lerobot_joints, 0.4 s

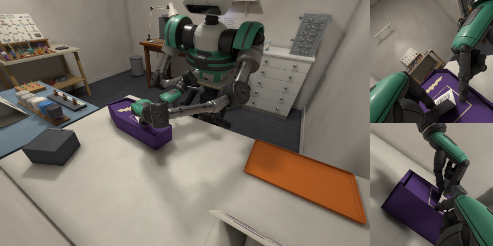R joints 34 13 -64 121 -28 -100 65, 448 17 831, 36 -5 -93, 92 -15 36, 74, tips 15 -13 123, 15 109 123, 6 44 74, -10 41 66, -21 39 59. L joints 68 13 -40 53 105 -92 -89, 556 -1 875, -10 -47 -88, 39 79 -47, 0, tips 15 -42 124, 17 -52 126, 6 -45 63, -10 -42 56, -22 -42 51. Torso joints 197. Base. Camera 917 463 1272, -66 -47 -59, -59 80 3
{"right_j1.pos": 34.5, "right_j2.pos": 13.5, "right_j3.pos": -63.8, "right_j4.pos": 120.8, "right_j5.pos": -28.5, "right_j6.pos": -99.8, "right_j7.pos": 65.3, "right_grip.pos": 77, "right_thumb_x.pos": 14.9, "right_thumb_y.pos": -12.5, "right_thumb_z.pos": 122.9, "right_index_x.pos": 14.6, "right_index_y.pos": 108.5, "right_index_z.pos": 122.5, "right_middle_x.pos": 6.0, "right_middle_y.pos": 43.8, "right_middle_z.pos": 74.1, "right_ring_x.pos": -9.9, "right_ring_y.pos": 40.5, "right_ring_z.pos": 65.8, "right_little_x.pos": -21.1, "right_little_y.pos": 39.2, "right_little_z.pos": 59.5, "left_j1.pos": 68.0, "left_j2.pos": 13.0, "left_j3.pos": -39.6, "left_j4.pos": 52.8, "left_j5.pos": 105.0, "left_j6.pos": -92.4, "left_j7.pos": -89.0, "left_grip.pos": 0, "left_thumb_x.pos": 14.7, "left_thumb_y.pos": -42.1, "left_thumb_z.pos": 124.0, "left_index_x.pos": 16.9, "left_index_y.pos": -51.8, "left_index_z.pos": 125.5, "left_middle_x.pos": 6.4, "left_middle_y.pos": -44.6, "left_middle_z.pos": 62.7, "left_ring_x.pos": -10.3, "left_ring_y.pos": -42.0, "left_ring_z.pos": 55.9, "left_little_x.pos": -21.8, "left_little_y.pos": -41.9, "left_little_z.pos": 51.3, "t1.pos": 197.1, "forward.pos": 0.0, "left.pos": 0.0, "turn_left.pos": 0.0}

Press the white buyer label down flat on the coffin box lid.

{"right_j1.pos": 34.3, "right_j2.pos": 13.3, "right_j3.pos": -62.9, "right_j4.pos": 119.8, "right_j5.pos": -26.9, "right_j6.pos": -99.8, "right_j7.pos": 65.0, "right_grip.pos": 74, "right_thumb_x.pos": 14.9, "right_thumb_y.pos": -12.6, "right_thumb_z.pos": 123.5, "right_index_x.pos": 15.7, "right_index_y.pos": 103.2, "right_index_z.pos": 124.3, "right_middle_x.pos": 6.1, "right_middle_y.pos": 43.9, "right_middle_z.pos": 73.9, "right_ring_x.pos": -10.2, "right_ring_y.pos": 40.5, "right_ring_z.pos": 65.2, "right_little_x.pos": -21.5, "right_little_y.pos": 39.3, "right_little_z.pos": 59.0, "left_j1.pos": 68.7, "left_j2.pos": 13.0, "left_j3.pos": -40.0, "left_j4.pos": 52.9, "left_j5.pos": 104.3, "left_j6.pos": -92.6, "left_j7.pos": -88.6, "left_grip.pos": 0, "left_thumb_x.pos": 17.0, "left_thumb_y.pos": -58.9, "left_thumb_z.pos": 117.2, "left_index_x.pos": 19.8, "left_index_y.pos": -34.5, "left_index_z.pos": 117.9, "left_middle_x.pos": 6.4, "left_middle_y.pos": -44.6, "left_middle_z.pos": 62.6, "left_ring_x.pos": -10.5, "left_ring_y.pos": -42.2, "left_ring_z.pos": 55.6, "left_little_x.pos": -21.4, "left_little_y.pos": -41.9, "left_little_z.pos": 51.3, "t1.pos": 196.8, "forward.pos": 0.0, "left.pos": -0.1, "turn_left.pos": 0.0}
